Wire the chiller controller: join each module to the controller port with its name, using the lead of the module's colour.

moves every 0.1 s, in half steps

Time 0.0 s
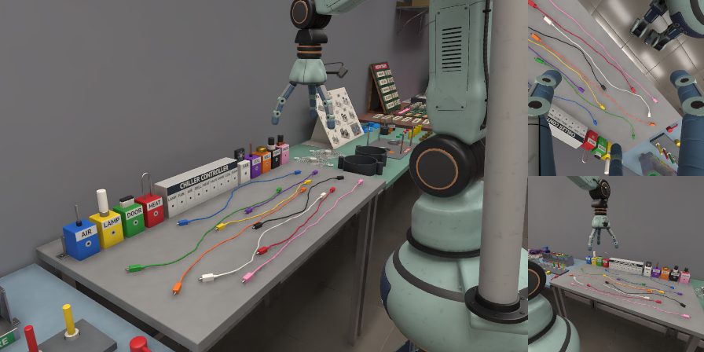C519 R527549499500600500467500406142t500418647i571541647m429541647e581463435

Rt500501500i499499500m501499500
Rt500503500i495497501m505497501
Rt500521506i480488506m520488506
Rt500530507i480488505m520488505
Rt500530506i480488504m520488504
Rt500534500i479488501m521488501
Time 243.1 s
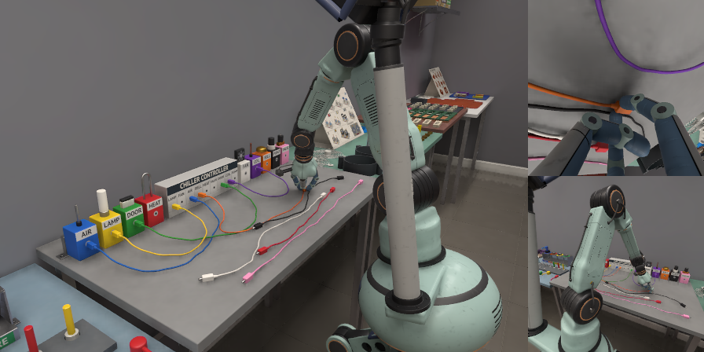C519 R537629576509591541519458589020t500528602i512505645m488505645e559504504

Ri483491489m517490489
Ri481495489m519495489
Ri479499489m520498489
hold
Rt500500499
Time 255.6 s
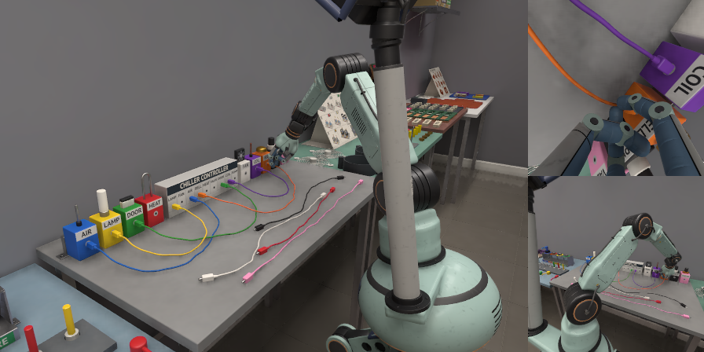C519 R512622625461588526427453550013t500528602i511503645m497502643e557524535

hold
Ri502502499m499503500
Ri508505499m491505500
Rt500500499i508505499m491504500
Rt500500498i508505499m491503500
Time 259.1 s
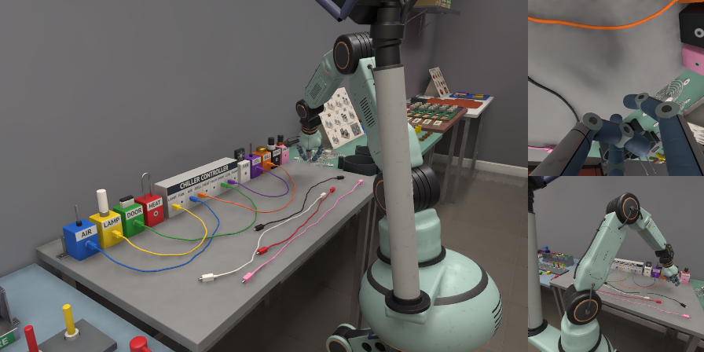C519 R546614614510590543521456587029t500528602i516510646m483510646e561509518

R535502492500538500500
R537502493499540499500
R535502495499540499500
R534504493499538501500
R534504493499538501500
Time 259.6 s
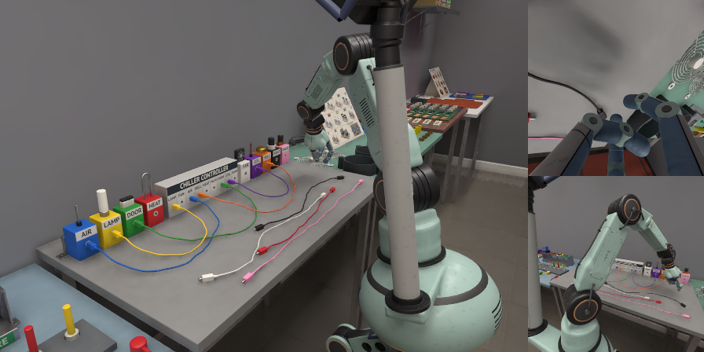C519 R556615612524590536551457575029t500528603i516510646m483510646e561510519

R535504495500538500500
R535506495500538500500
R535506495500538500500
R537506493497538500500
R535506495497538500500
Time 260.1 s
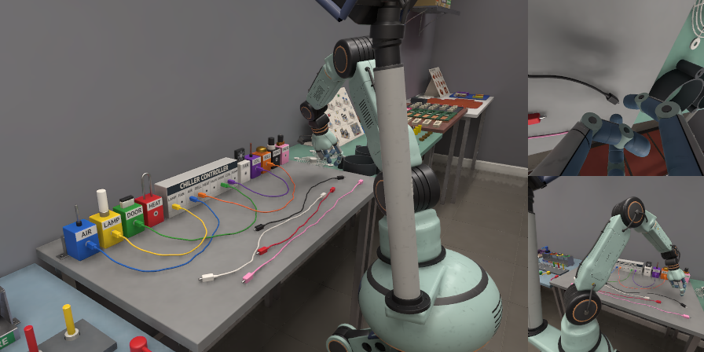C519 R566616610535591524574458553029t500528602i516510646m483510646e561512523

R532508495500534500500
R525508496500526500500
R520504497500516500500
hold
hold
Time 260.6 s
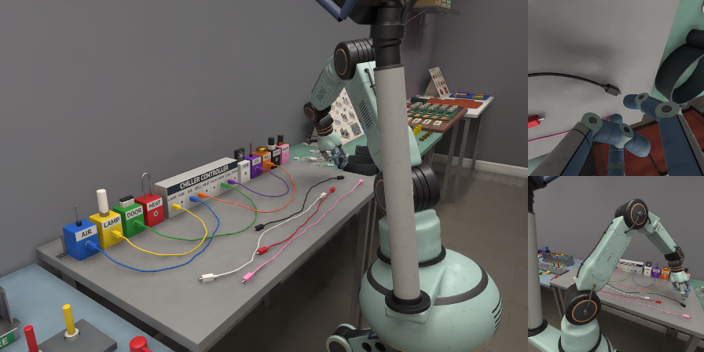C519 R571617609538591518582458539029t500528602i516510646m483510646e562514525

hold
hold
R501518499500506500500
R501538499500512500500
R501550501500514500500
R501550501500512500500
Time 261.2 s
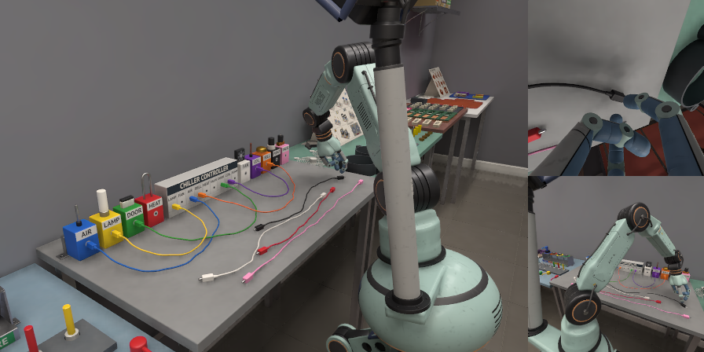C519 R572624609539591515584458534029t500528602i516510646m483510646e561517529

R501540499500508500500
R501524499
R500510500
hold
hold
Ri494496501m508495501
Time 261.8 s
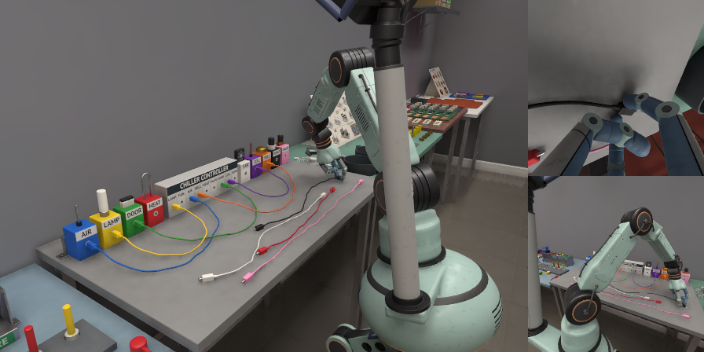C519 R572630609540591514585458531029t500528602i516510646m483510646e560520532

Ri483490490m517490490
Ri483489490m517490490
Ri486492491m513492491
Ri487498494m512498495
R500502500m512500496
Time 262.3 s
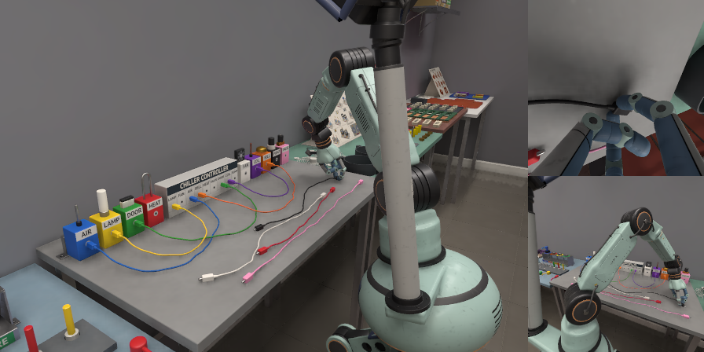C519 R572630609540591514585458531019t500528603i512503644m488502644e560520532

hold
hold
Rm511500495
hold
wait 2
R499488501500496500500
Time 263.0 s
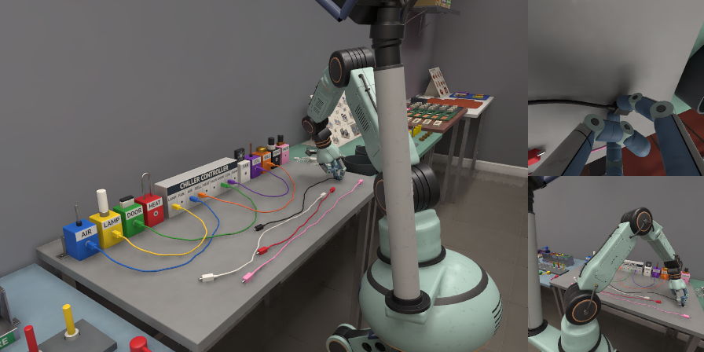C519 R572630609540591514585458531019t500528603i512503644m488503644e560520532

R496474502500488500500
R493466502501478499500
R490464502501468499500
R484468502500464500500
R483472503500464500500
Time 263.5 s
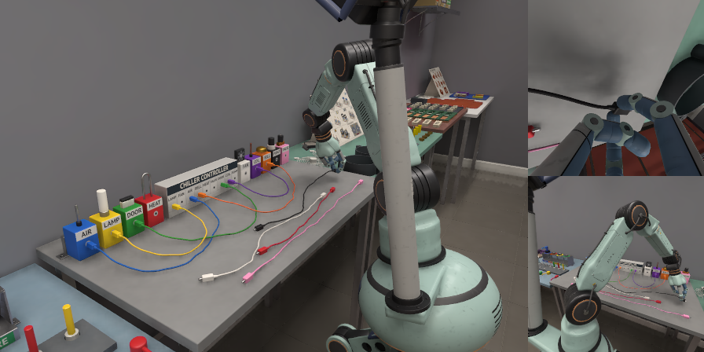C519 R570622609537590522578457546020t500528602i512503644m488503644e561514526

R479476508501464499500
R476480508501464499500
R473484508501462499500
R472486509501462499500
R472490509500464500500
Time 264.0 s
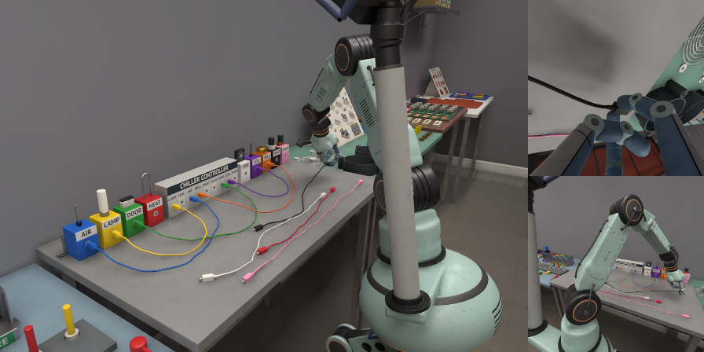C519 R563617612528590534557456569020t500528603i512503644m488503644e562511520

R472492512501462501500
R472492512503462500500
R472494512501464499500
R472496512500464500500
R472498512501462501500
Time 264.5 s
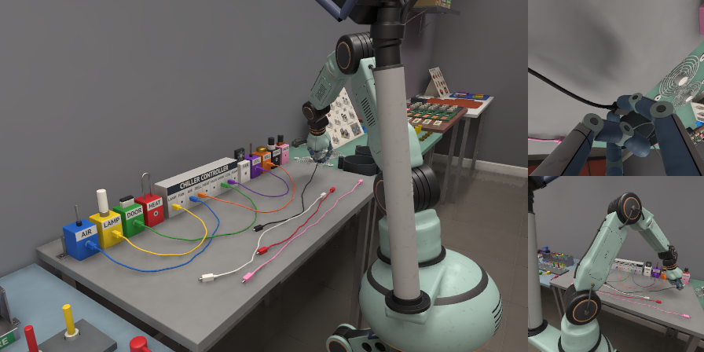C519 R554615615514589543527455585020t500528602i512503644m488503644e562509519

R472496512503462500500
R472496512503462500500
R471498514500462500500
R472498515500462500500
R472496515501462501500
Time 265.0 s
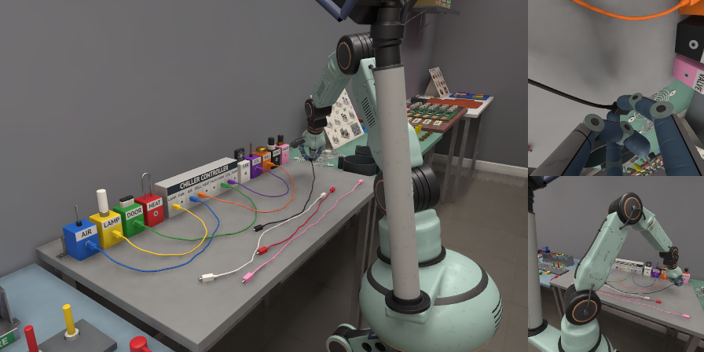C519 R546614619498589546496454589020t500528603i512503644m488503644e563510519

R472496515501462501500
R472496515503462500500
R472496515503462500500
R472498515501462501500
R471498516501462501500
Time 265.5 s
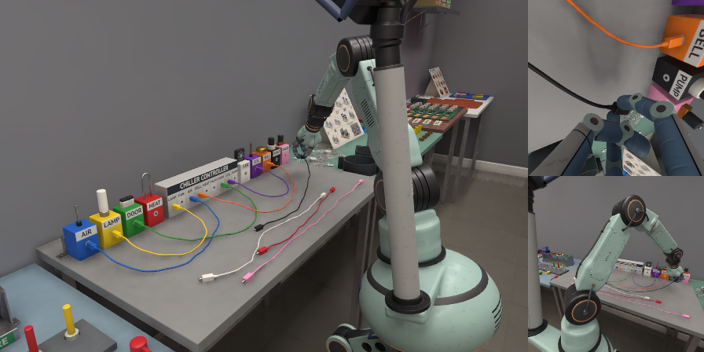C519 R539613623483588544469453582020t500528602i512503644m488503644e563512523

R471500516500462500500
R472502518500462500500
R472504518501462501500
R472508518501462501500
R472512518501462501500
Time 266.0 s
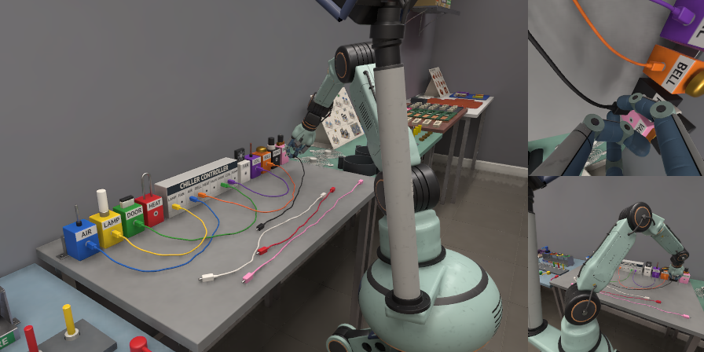C519 R530614628467588535440452564020t500528603i512503644m488503644e563517530

R472516521501464501500
R472524521501470501500
R472532521501478501500
R479528516501488501500
R488520510
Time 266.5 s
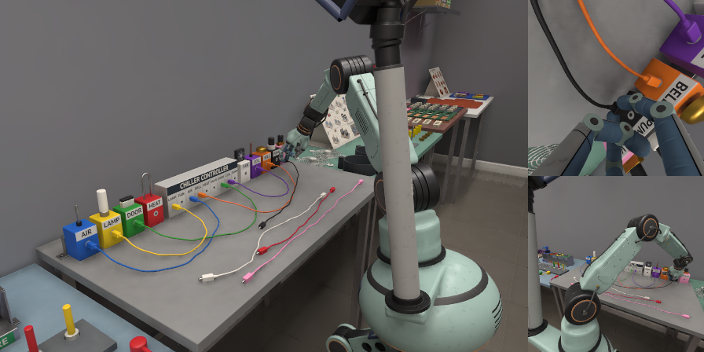C519 R523620633459587527427451548020t500528602i512503644m488503644e562526539

R494508503
hold
hold
hold
R503502511
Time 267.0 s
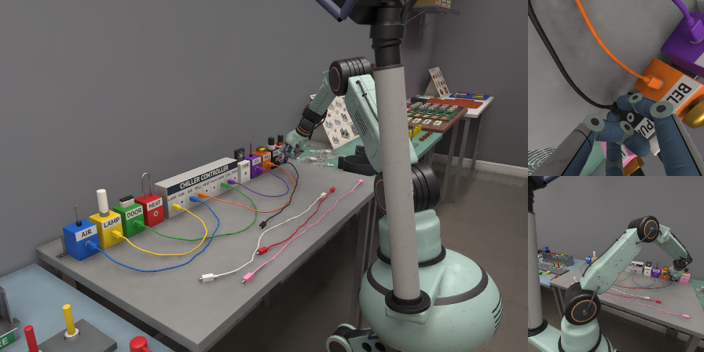C519 R522621633459587527427451548020t500528602i512503644m488503644e562527540

R505504521501500501500
R504504525
R499504524500500503500
R496502518
R495500511
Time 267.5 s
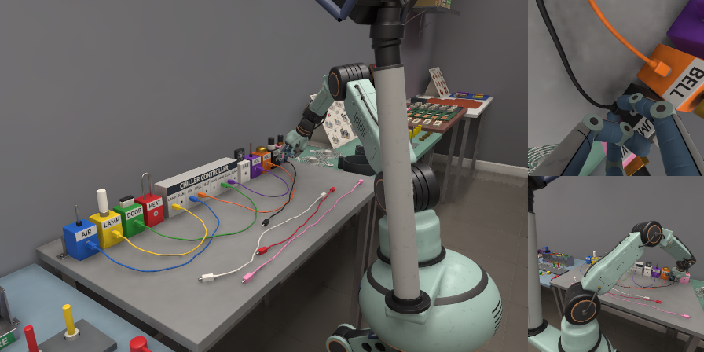C519 R522622639457586527428449548020t500528602i512503644m488503644e562531544

R492498506
R490500505
R492502506
R492500506
R490500505
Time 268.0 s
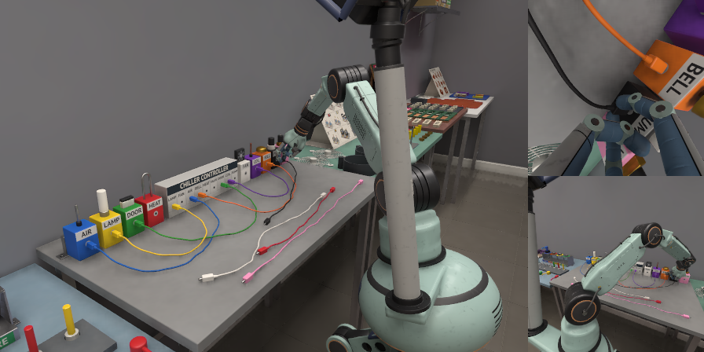C519 R520622640457586527428449548019t500528603i512502644m488502644e562532545

R490502505
hold
R496500502
R499500499
R500500500
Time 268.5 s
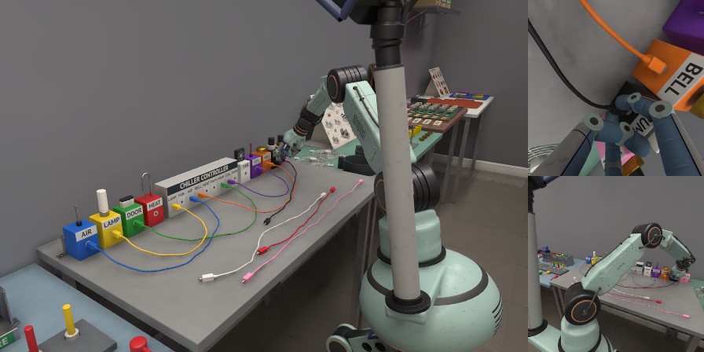C519 R520622640457586527428449548019t500528602i512501644m487501643e561533545

R500502500
hold
hold
hold
Rt500500498i506504500m494504500
Ri508505499m492505499
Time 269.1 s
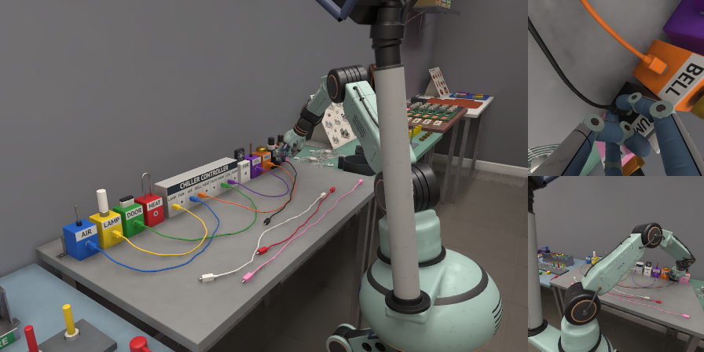C519 R520622640457586527428449547021t500528601i513502643m486502643e561533545

Ri508505499m492505499
R500500500i509505499m491506499
Rt500500501i502504502m498504502
Ri499503503m502503503
Rt500500502i495501503m506501503
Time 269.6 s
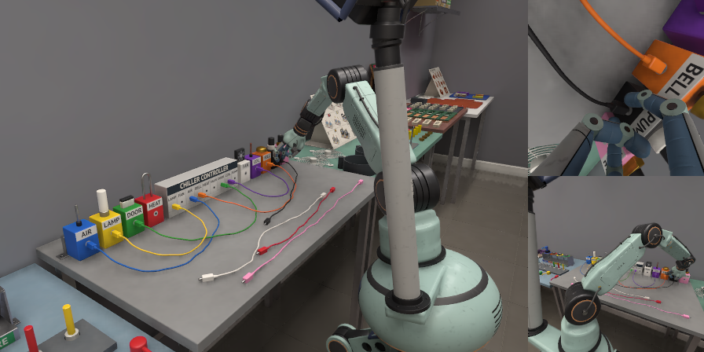C519 R520622640457586527428449547033t500528601i520509645m479509645e561533545

Ri496500502m505500502
hold
Ri499500501m501500501
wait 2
R508502494500502497500
R515504487498502496500
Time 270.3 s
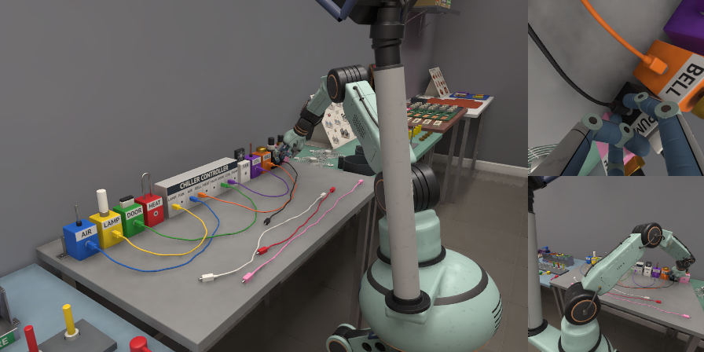C519 R520622640458586527428449548029t500528603i517509647m483509647e561532545

R519504485497502494500
R518504487497502494500
R511502491
R504502496
hold
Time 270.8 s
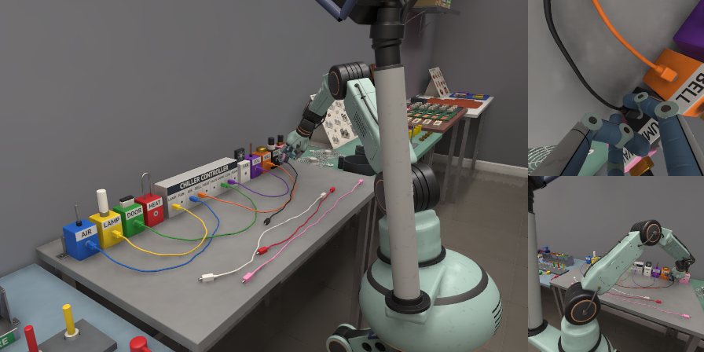C519 R524623637461588527427453549029t500528603i517509647m483509647e562530543

hold
Ri492496500m508496500
hold
hold
hold
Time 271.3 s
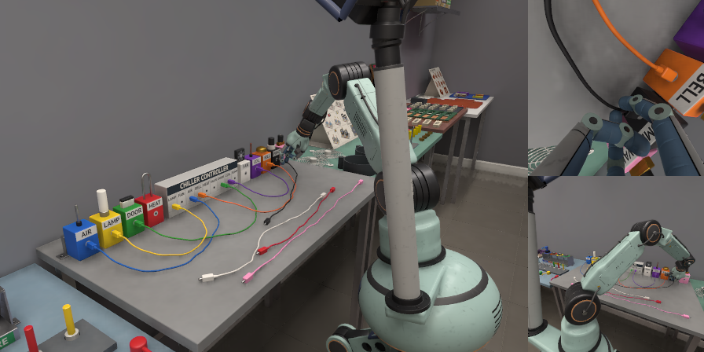C519 R524623637461588527427453549019t500528603i510506647m490506647e562530543

Rm502499500
Ri497499499m502499500
Ri496498499m503499500
Ri495497499m504498499
Ri494497498m505498498
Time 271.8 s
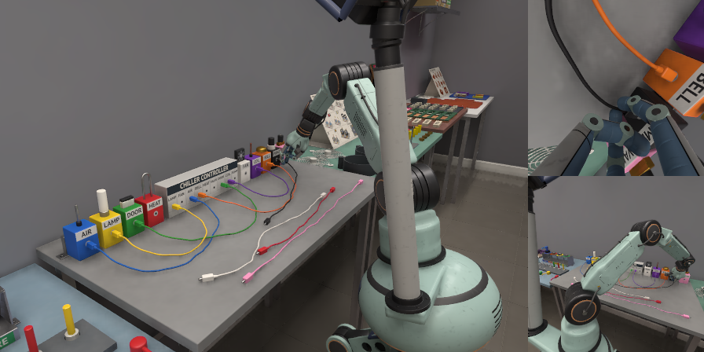C519 R524623637461588527427453549017t500528603i509505648m491505648e562530543

Ri493497497m506498497
Ri493498496m507499496
Ri493498495m507499495
R500500500
R496500502
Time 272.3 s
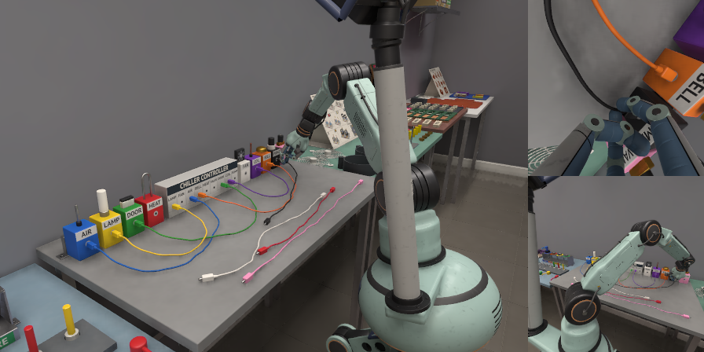C519 R524623637461588527427453550016t500528603i508504646m491504646e562530543

R492498506
R489498506
R487500507
Rt500500499i500505502m501505502
Ri500509504m502509504
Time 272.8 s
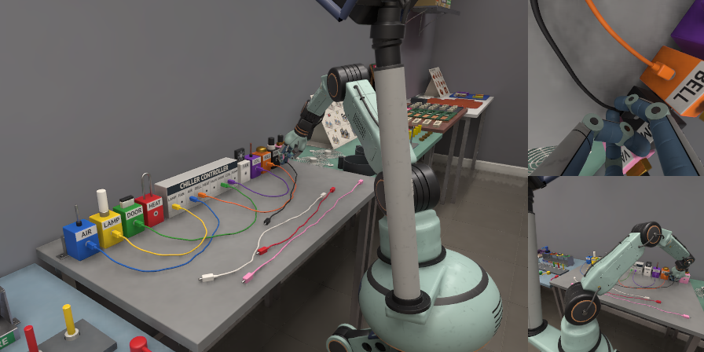C519 R522623638461588526427453550016t500529602i510502646m491501645e561532544

R496498502i499513504m504512503
Rt500500501i498515503m505515503
R494498503i495512501m508512500
Rt500500499i484497491m516499491
hold
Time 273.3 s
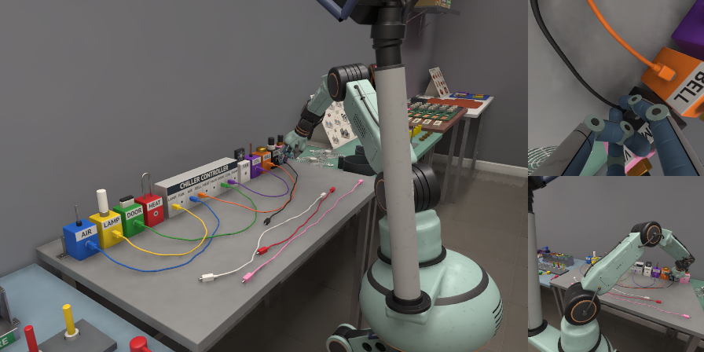C519 R522623638462588526427453550017t500528602i511506649m493504647e561531544

Ri484496491
Ri487500495m513503494
Ri491503497m511505496
Rt500500501
hold
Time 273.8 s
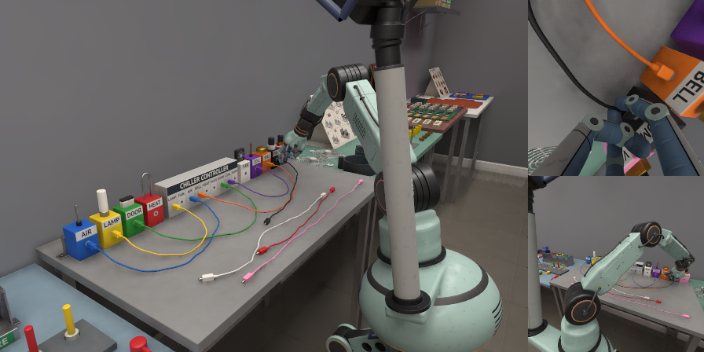C519 R522623638461588526427453550013t500529601i509502646m495500644e561532544

hold
hold
R497498509
R498500514
R493500516
R485500513
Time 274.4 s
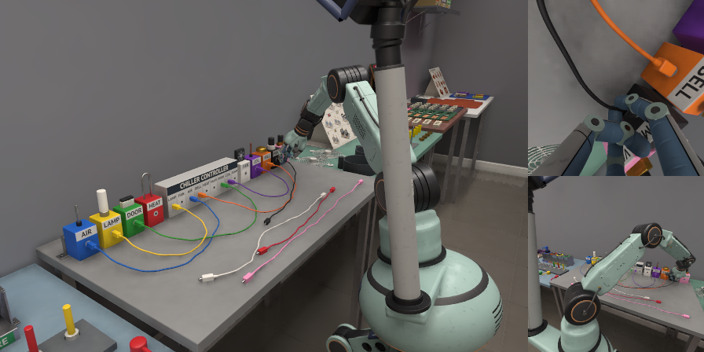C519 R522624640461588526427453550012t500529602i510501646m497501644e561533545

R482500510
R479500510
R482500510
Rt500500501
hold
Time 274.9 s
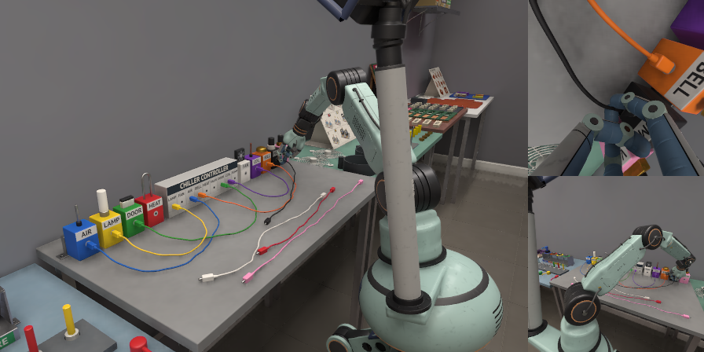C519 R521624641461588526427453550014t500529602i509495644m497495642e561534546

hold
R494500500
R503500497t500500499
R508500494t500499498
R513498493
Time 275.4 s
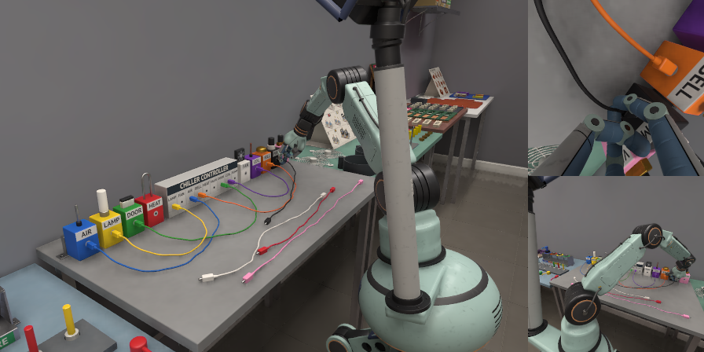C519 R522624640461588526427453549011t500528602i509500645m496501644e561533545

R508496494
Rm510501495
Ri490500495m512499493
Rt500501501m513498492
Rt500501502m514498491
hold
R501494499m514498491
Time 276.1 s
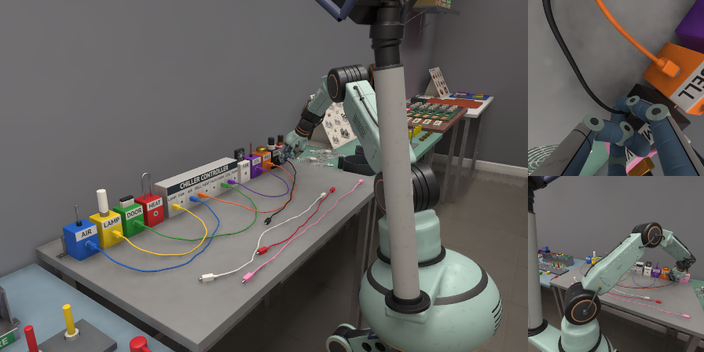C519 R523624640461588526427453550012t500528603i508504646m498504644e562532545

R504492498
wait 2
Rt500499498i494500497m508499495
Rt500500499i508505499m490506501
Rm492505500
R501494499t500500501i508505499m492505500
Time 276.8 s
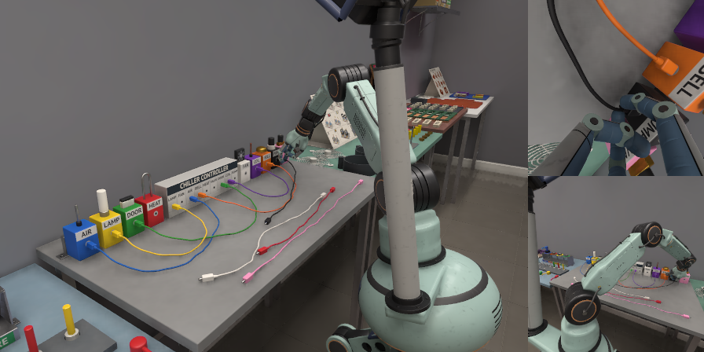C519 R523623639461588527427453549022t500529602i515507645m492508644e562532545

Ri508506499m489506502
Ri504503501
Ri500501501m494501502
Rt500500499i497499502
Rt500500498m500498501
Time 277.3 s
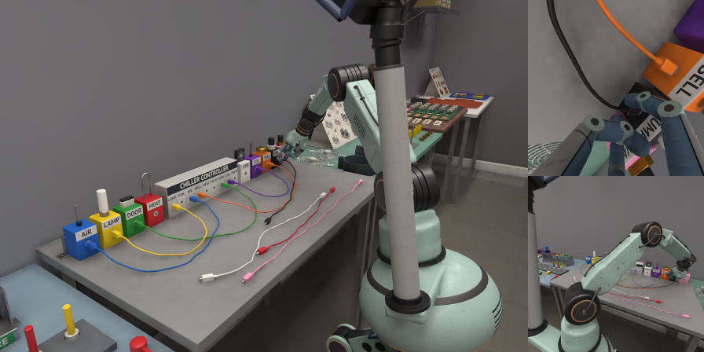C519 R523623639461588527427453549030t500528602i518510646m483511646e562532544

hold
hold
Rm500499500
Rt500500501
R499502501t500500502
R499504501
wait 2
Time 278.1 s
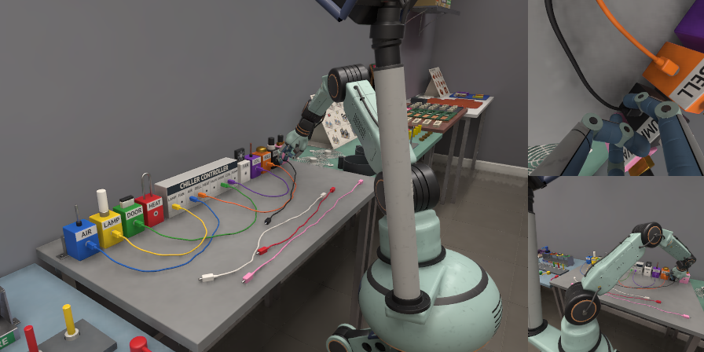C519 R523623639461588527427453549029t500528602i517510647m483510647e562532545

Ri499500499
Ri498500499
R501492499
R504476496
R507460481500492500500
R506450456499478499500i500500501
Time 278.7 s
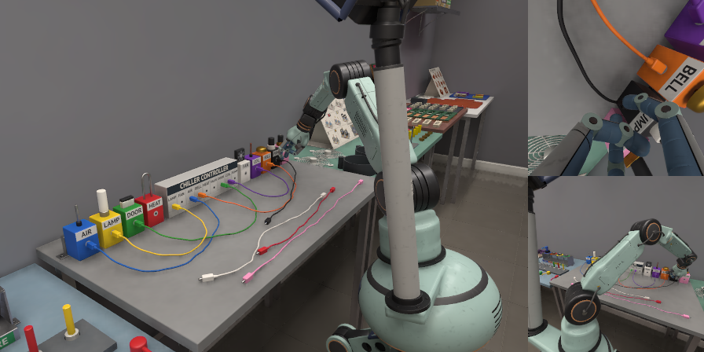C519 R524619638461588526426453548028t500528602i515510646m483510647e562529543

R502454433499468499500
R495474418499464499500i501500500
R489492413499464499500i501500500
R485500411499462499500
R485500411499462499500
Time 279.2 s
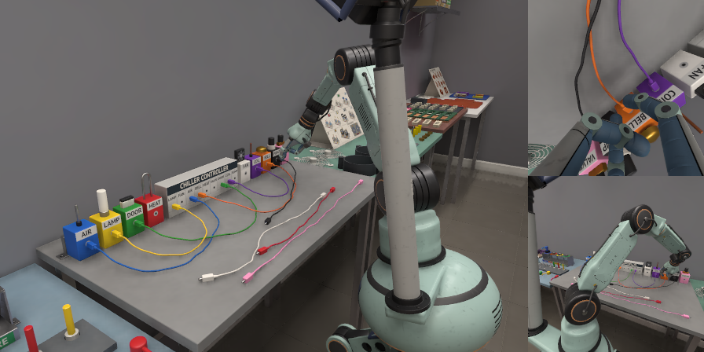C519 R522613614455589510413454519028t500528602i516510647m483510647e563518532

R485502411499462499500
R483502410499462499500
R483502410499462499500
R483502410499462499500
R482502411499462499500
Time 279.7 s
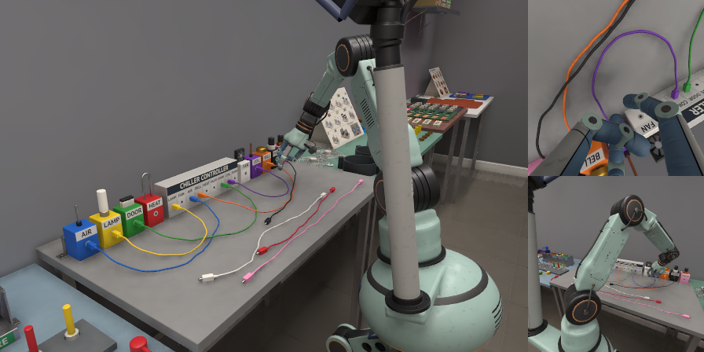C519 R517613589455589495412455488029t500528602i516510647m483510647e562511521

R482502411499462499500
R483502413499462499500
R482502411499462499500
R482500411499464499500
R482500411501464499500
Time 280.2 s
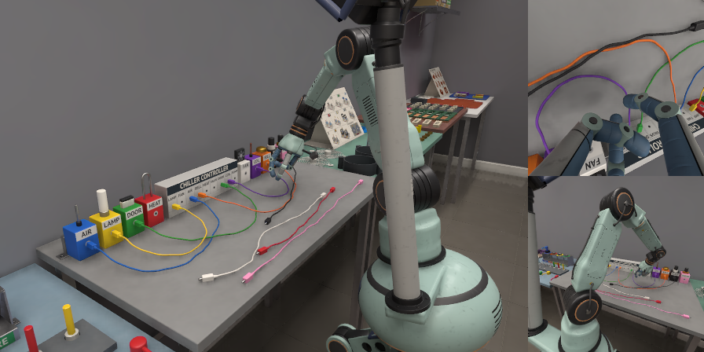C519 R512613564461590480421456458029t500528602i516510647m483510647e561506512

R482502411501462499500
R481502410499462499500
R481502410499462499500
R481502410499464499500
R481504410500464500500
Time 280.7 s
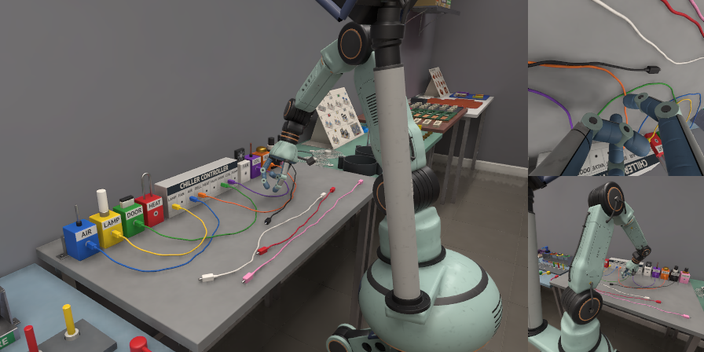C519 R508614539471590469439457433028t500528602i516510647m483510647e561503502

R481508410500462500500
R481510410500462500500
R482512420499468499500
R489512442499478499500
R493508463500488500500
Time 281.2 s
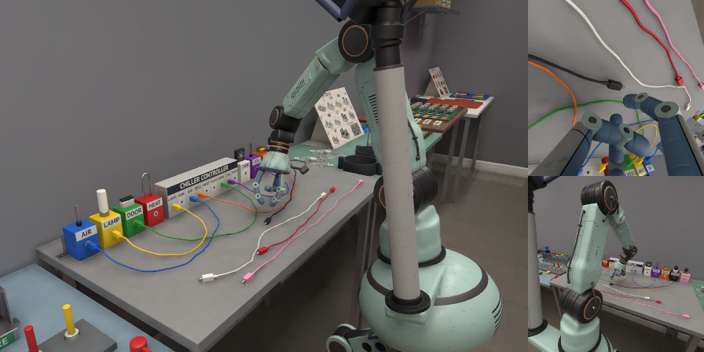C519 R504617520481591462459458419029t500528602i516510647m483510647e560501497

R497504483
hold
hold
hold
R504516504500496500500
